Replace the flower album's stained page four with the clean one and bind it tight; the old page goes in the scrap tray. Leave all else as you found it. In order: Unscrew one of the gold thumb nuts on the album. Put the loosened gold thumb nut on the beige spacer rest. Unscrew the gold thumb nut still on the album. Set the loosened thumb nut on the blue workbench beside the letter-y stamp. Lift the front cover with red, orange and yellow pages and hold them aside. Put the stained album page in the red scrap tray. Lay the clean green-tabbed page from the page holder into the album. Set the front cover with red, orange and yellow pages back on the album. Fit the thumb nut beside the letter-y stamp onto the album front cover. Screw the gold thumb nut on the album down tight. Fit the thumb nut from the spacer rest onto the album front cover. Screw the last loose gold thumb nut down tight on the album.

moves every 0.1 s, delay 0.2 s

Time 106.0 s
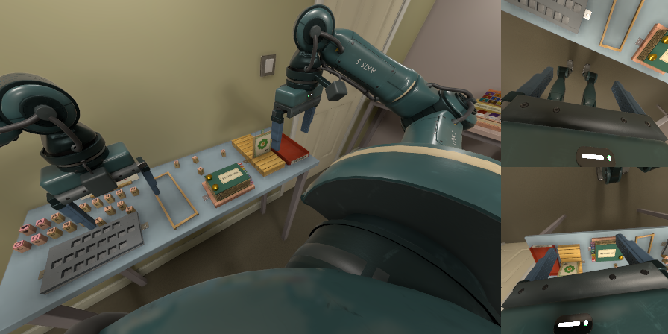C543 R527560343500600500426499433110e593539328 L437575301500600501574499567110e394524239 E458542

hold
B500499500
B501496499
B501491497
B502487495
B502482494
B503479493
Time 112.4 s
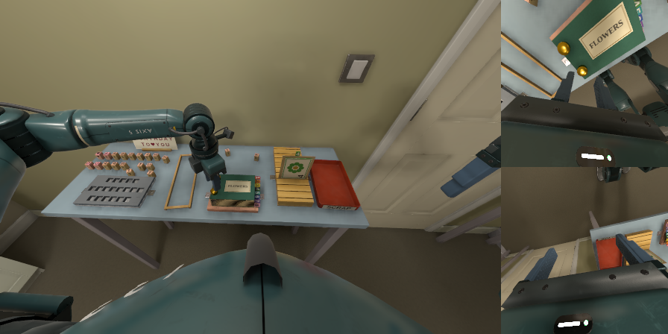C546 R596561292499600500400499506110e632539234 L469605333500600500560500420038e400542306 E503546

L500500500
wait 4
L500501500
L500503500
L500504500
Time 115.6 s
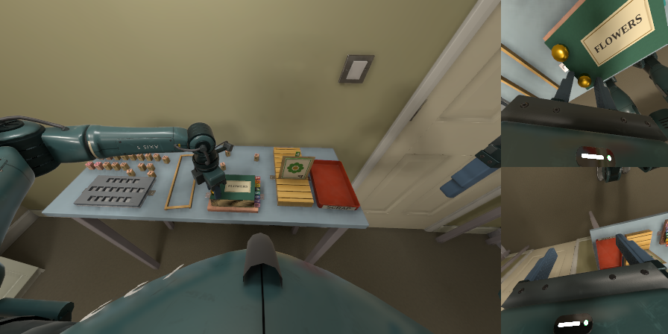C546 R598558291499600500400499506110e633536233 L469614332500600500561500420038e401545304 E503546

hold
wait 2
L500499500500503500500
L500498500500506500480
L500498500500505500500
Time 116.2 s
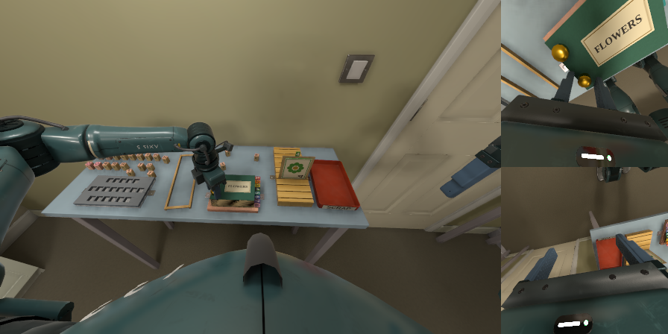C546 R596561292499600500400499506110e632539234 L468616333500600500560500420038e400547305 E503546

L500500500500498500500
L500501500500477500500
L500501500500456500500
L500501500501444500500
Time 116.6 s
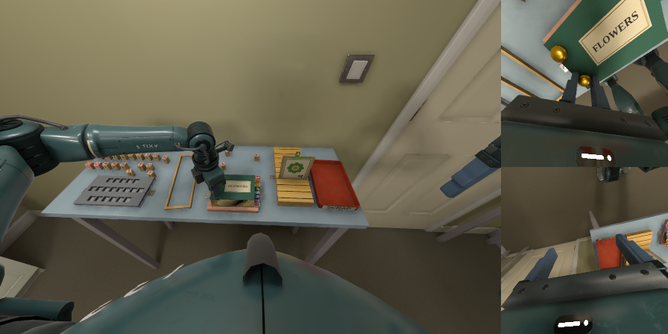C546 R596561292499600500400499506110e632539234 L468616333500600500560500420023e400547305 E503546

L500501500501442501500
L500501501500442501500
L500501501500442501500e500501500
L499501501501442501500
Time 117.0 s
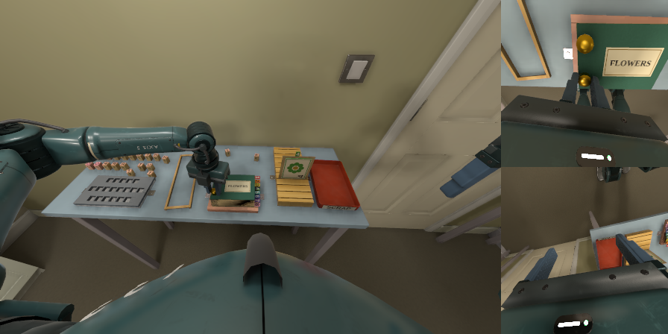C546 R596561292499600500400499506110e632539234 L468616333500600500599500485023e400549305 E503546

L499501501501442501500
L499501500501442501500
L499501500501442501507
L499501500500442501500
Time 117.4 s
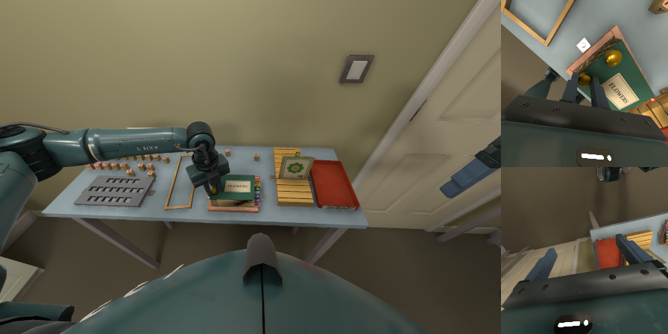C546 R596561292499600500400499506110e632539234 L468616333501600500578500563023e399550305 E503546

L499501500500442501500
L499501500500442501500e500501500
L499501500500442501500
L500501500500442501500
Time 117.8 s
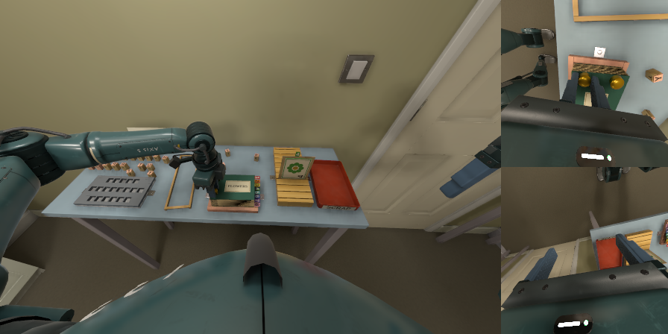C546 R596561292499600500400499506110e632539234 L468616333501600500507500600023e399552304 E503546

L500501500500442501500
L500501500500442501500
L500501500501442501500
L500501500501442501500
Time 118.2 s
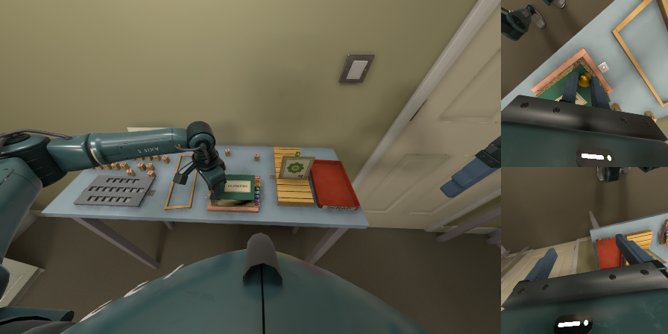C546 R596561292499600500400499506110e632539234 L468616333500600500431500572023e399553304 E503546

L500501500501442501500
L500501500501442501500e499503499
L500501500501442501500
L500501499500442501500
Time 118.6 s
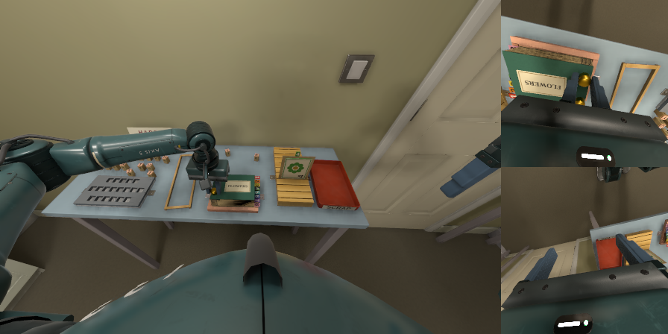C546 R596561292499600500400499506110e632539234 L468616333500600500400500498023e399556304 E503546

L500501499500442500500
L500501500500442501500
L501501500500442501500
L501501500501442501500
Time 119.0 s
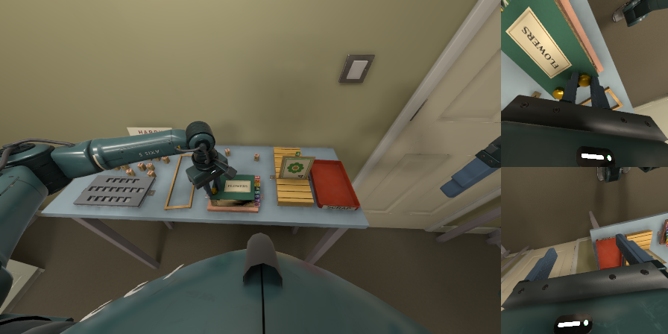C546 R596561292499600500400499506110e632539234 L468616333500600500434500425023e399558303 E503546

L501501500501446500500e500503499
L501501500500465500500
hold
hold
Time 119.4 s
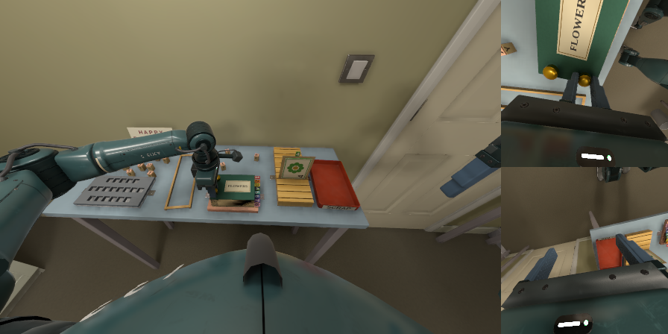C546 R596561292499600500400499506110e632539234 L468616333500600500506500400023e400560303 E503546

hold
L501500500500500500510
L501500500500504500508
L501500500500524499500
L500499500500545499500
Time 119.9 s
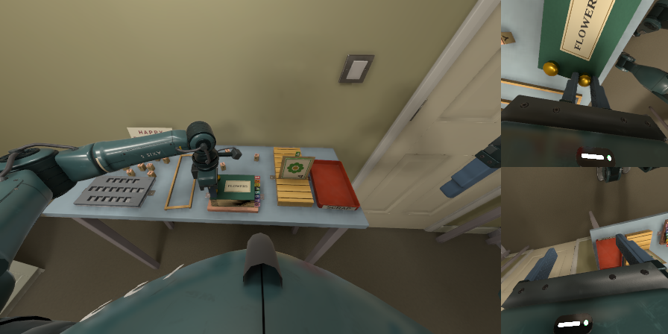C546 R596561292499600500400499506110e632539234 L468616333500600500512500401025e400560303 E503546

L500499500500556500500
L500500500500558500500
L500500500499558500500
L500500500499558499500
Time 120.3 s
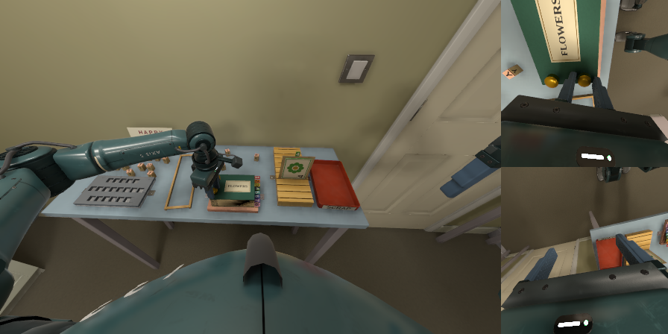C546 R596561292499600500400499506110e632539234 L468616333500600500460500408031e400559303 E503546

L500500501499558499500
L500500500500559500500
L500500500500559500500e500491502
L500500500499558499500
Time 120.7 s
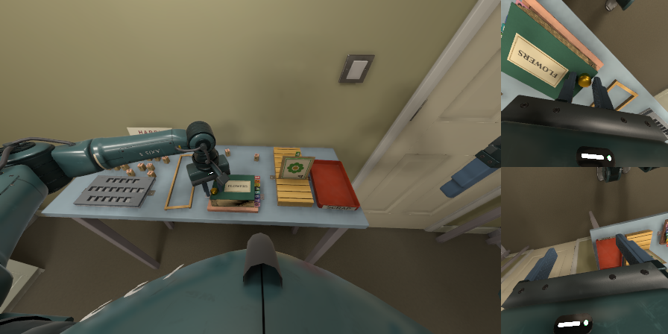C546 R596561292499600500400499506110e632539234 L468616333500600500405500468031e399557303 E503546

L499500500499558499500
L500500500500558500500
L500500500500558500500
L500500500499558500500
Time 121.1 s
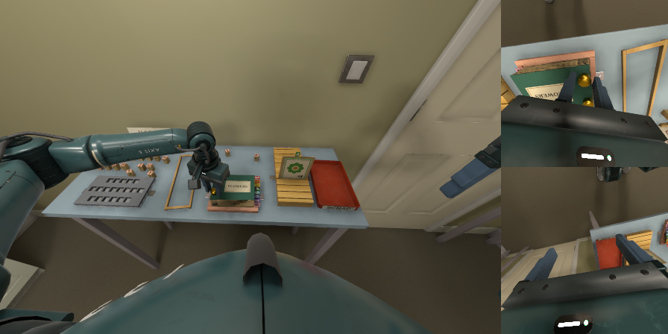C546 R596561292499600500400499506110e632539234 L468616333500600500413500549031e399554304 E503546

L500500500499558499500
L500500500499558499500
L500500500500559500500
L500500500500559500500
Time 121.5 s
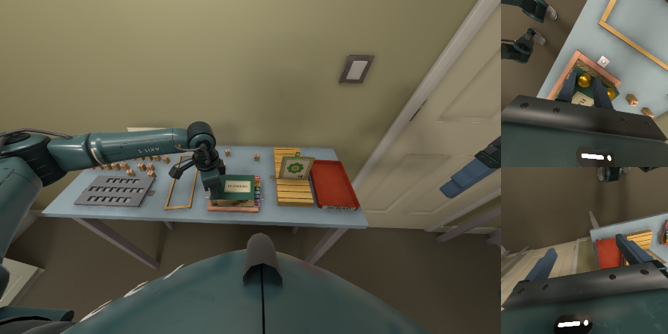C546 R596561292499600500400499506110e632539234 L468616333500600500477500597031e399553304 E503546

L500500500499558499500e500494501
L500500500499558499500
L500499501500558500500
L500500500500558500500
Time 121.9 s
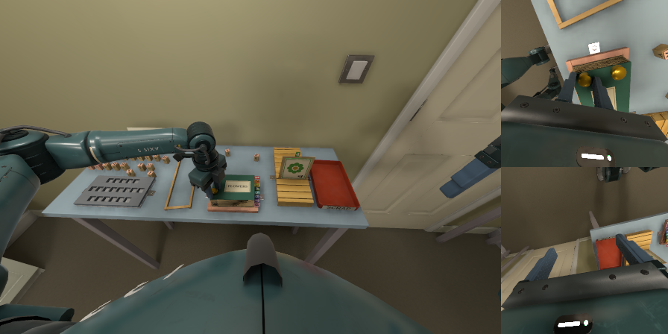C546 R596561292499600500400499506110e632539234 L468616333500600500557500582031e399551305 E503546

L500500500499558500500
L500500500499558500500
L500500500499559500500
L500500500499559500500e500494501
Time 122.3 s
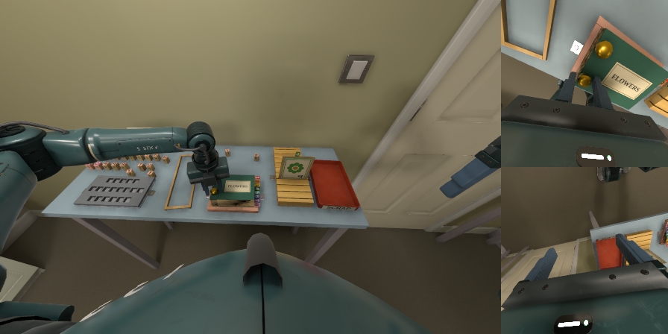C546 R596561292499600500400499506110e632539234 L468616333500600500599500513031e400550305 E503546

L500500500499558499500
L500500500500554499489
L500500500500535500500
L500501500500510500500
